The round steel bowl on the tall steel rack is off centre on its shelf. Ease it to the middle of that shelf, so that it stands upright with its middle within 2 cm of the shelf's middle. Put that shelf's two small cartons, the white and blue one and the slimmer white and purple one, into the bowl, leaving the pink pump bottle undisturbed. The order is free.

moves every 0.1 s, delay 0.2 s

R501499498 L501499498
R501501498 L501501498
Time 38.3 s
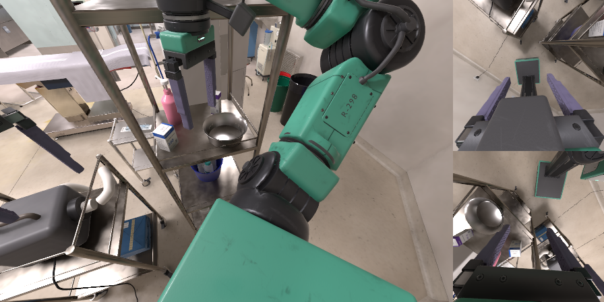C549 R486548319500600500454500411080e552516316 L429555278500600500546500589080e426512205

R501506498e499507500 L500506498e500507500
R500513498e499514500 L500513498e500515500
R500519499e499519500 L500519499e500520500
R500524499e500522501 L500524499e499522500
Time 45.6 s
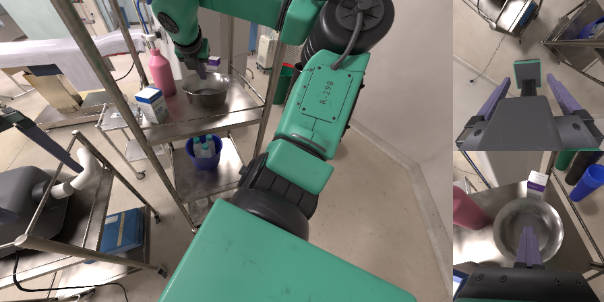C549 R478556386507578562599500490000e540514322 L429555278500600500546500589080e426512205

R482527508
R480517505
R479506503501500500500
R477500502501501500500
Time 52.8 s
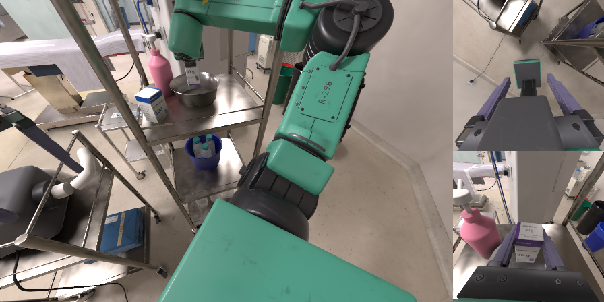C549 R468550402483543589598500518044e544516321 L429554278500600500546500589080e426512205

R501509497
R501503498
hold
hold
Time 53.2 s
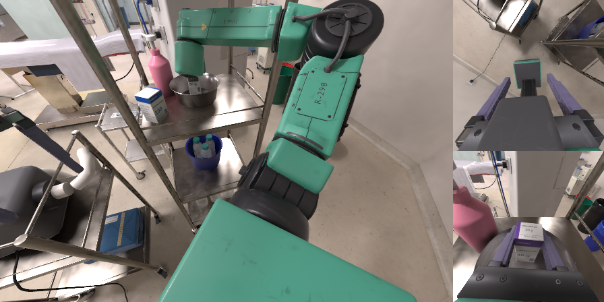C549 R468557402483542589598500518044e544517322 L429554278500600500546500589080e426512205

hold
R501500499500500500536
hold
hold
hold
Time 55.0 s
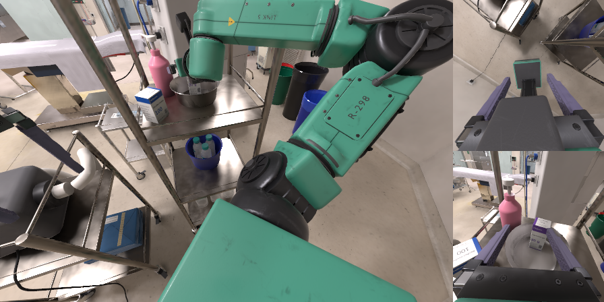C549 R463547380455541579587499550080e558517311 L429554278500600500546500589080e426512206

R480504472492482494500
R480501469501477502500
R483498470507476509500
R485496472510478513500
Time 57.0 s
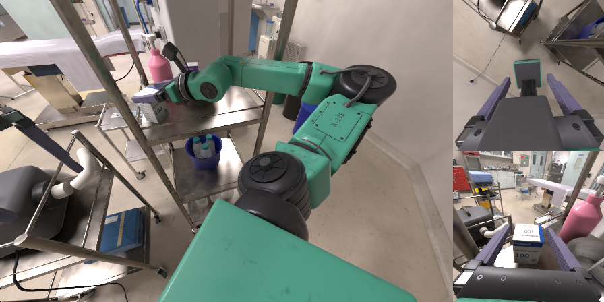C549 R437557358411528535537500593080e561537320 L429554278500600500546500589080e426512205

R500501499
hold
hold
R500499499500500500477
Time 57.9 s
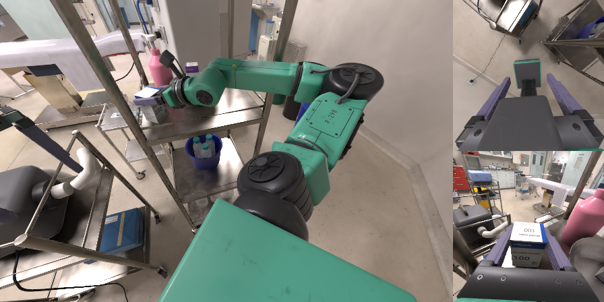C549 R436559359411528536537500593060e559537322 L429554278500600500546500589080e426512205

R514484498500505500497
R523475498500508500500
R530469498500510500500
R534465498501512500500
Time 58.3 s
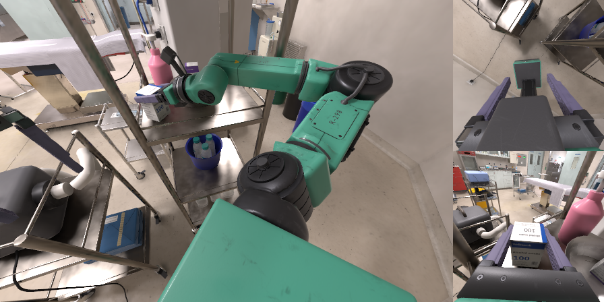C549 R440555359413528540542500591059e563534316 L429554278500600500546500589080e426512205

R533464500501513500500
R524471507500515500500
R513479514500516500500
R503490522500517500500e485488515
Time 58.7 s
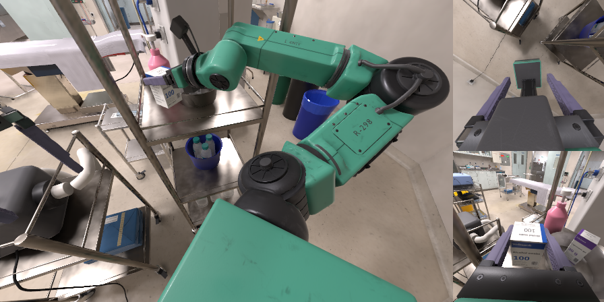C549 R453540360422528556558500581059e569529306 L429554278500600500546500589080e426512206

R499498528500518500500
R507501531500518501500
R518501531500518501500
R528500529501517500500
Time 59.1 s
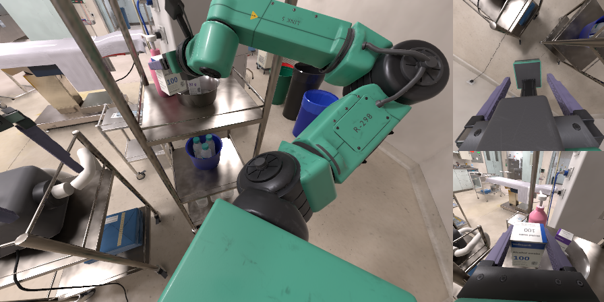C549 R455538370439529574577500564059e563526313 L429555278500600500546500589080e426512205

R533501528501517500500
R530501524500515500500
R523501519500511500500
R513500510500506500500
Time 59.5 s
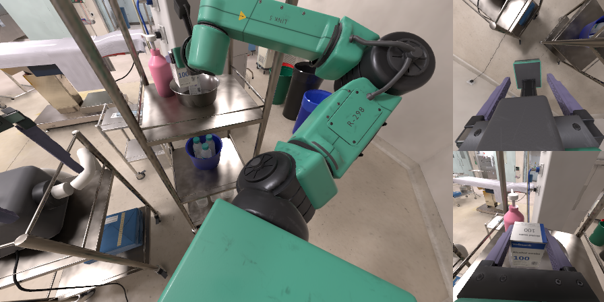C549 R467539384459528587590500543059e561524313 L429554278500600500546500589080e426512205

hold
hold
hold
hold
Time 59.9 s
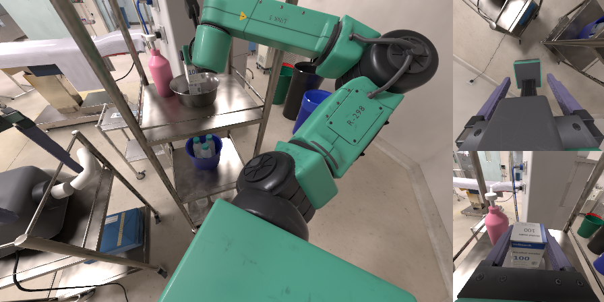C549 R472539388466528590593501536059e561524313 L429555278500600500546500589080e426512205

R500511499
R500523499
R500529499
R500530498
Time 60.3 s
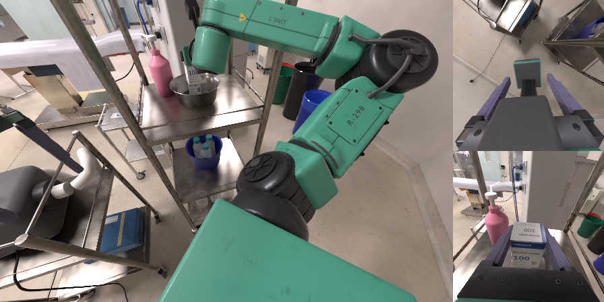C549 R471543388466528590593501536059e561525313 L429554278500600500546500589080e426512205

R500525497
R500519497
R500513498
R500509498
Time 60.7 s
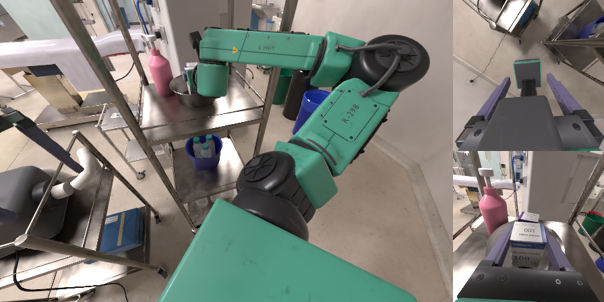C549 R471554388466528590593501536059e561526315 L429555278500600500546500589080e426512205

R501504499
hold
R501500499
hold
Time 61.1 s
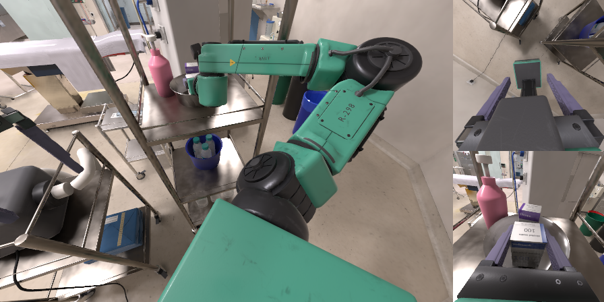C549 R471558388466528590593501536059e561527316 L429555278500600500546500589080e426512205

R501500499500500500521
hold
hold
hold
R501497497e498496499
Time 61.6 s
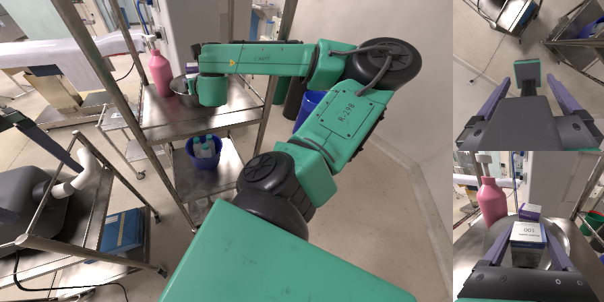C549 R471558388466528590593500536080e561527316 L429555278500600500546500589080e426512205

R503491490
R506484483
R509476475
R512472470500500499500
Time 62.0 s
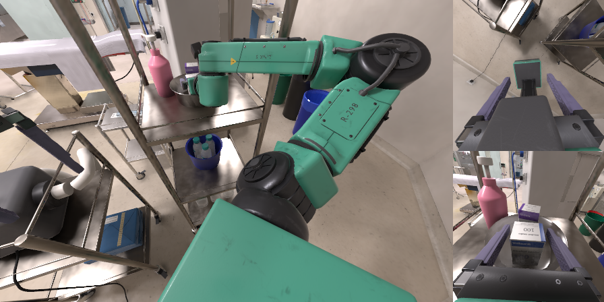C549 R473555384466528590593501536080e562524312 L429555278500600500546500589080e426512205

R514474465497499498500e517501475
R514479461493498497500e520517482
R515485458490497496500e518529491
R515490458488495495500e514533498
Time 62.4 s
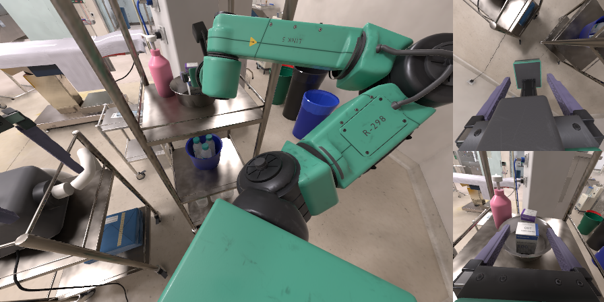C549 R478545370465533588593500537080e569526303 L429555278500600500546500589080e426512206

R513494463488495495500e507526503
R510496471491496496500e503514502
R505497483495498497500
R502499493
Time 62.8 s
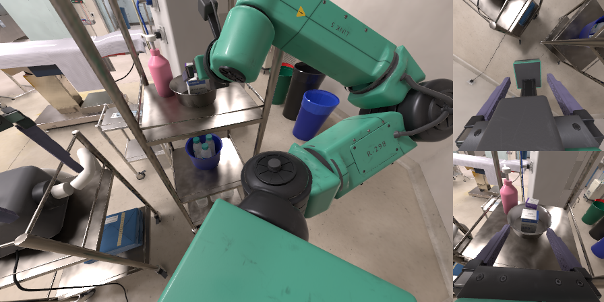C549 R483542355463548579590500543080e573537302 L429554278500600500546500589080e426512206

R500500498499500500500
hold
R501499498
hold
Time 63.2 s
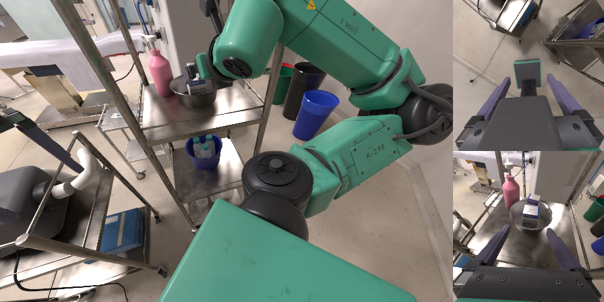C549 R484542354463550578590500543080e573537302 L429555278500600500546500589080e426512206

hold
hold
hold
hold
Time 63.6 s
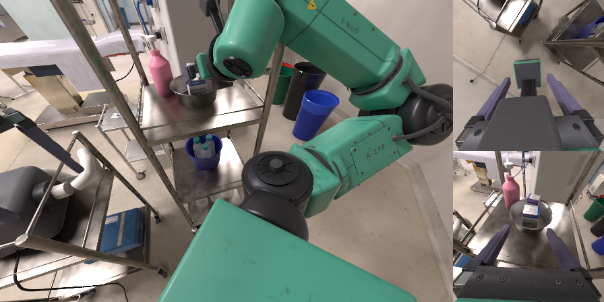C549 R484542353463550578590500543080e573537302 L429555278500600500546500589080e426512206

hold
hold
hold
hold
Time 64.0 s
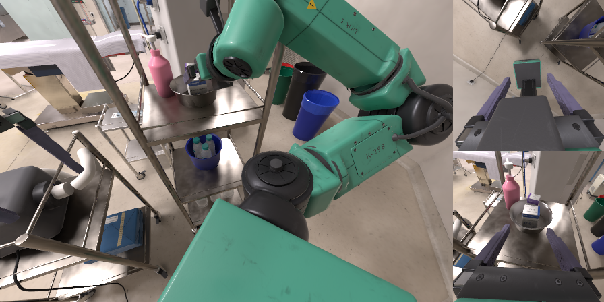C549 R484542353463550578590500543080e573537302 L429555278500600500546500589080e426512205

hold
hold
hold
hold
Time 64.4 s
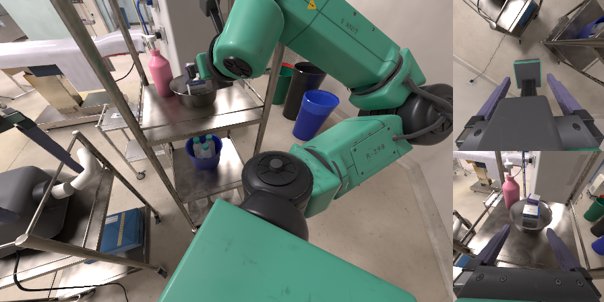C549 R484542353463550578590500543080e573537302 L429555278500600500546500589080e426512206

done
